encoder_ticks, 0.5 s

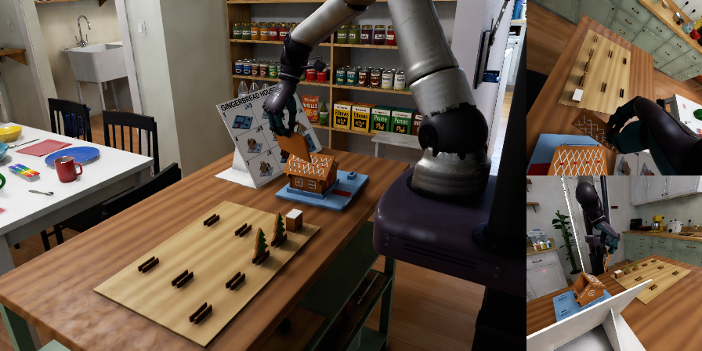R joints 36 36 11 84 16 63 -103, 518 -186 240, -9 -26 -96, 35 90 -28, 3, tips 15 38 124, 24 56 125, 6 55 125, -10 38 59, -21 39 54. Torso joints 827. Base. Camera -75 803 629, 52 -75 -41, -83 -55 -4
2453,2462,2175,3001,2231,2764,874,3,15,38,124,24,56,125,6,55,125,-10,38,59,-21,39,54,827,0,0,2048

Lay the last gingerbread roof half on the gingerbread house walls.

2542,2602,2167,2793,2109,2906,601,0,16,49,121,22,51,124,5,50,122,-10,38,59,-21,39,55,827,0,0,2048
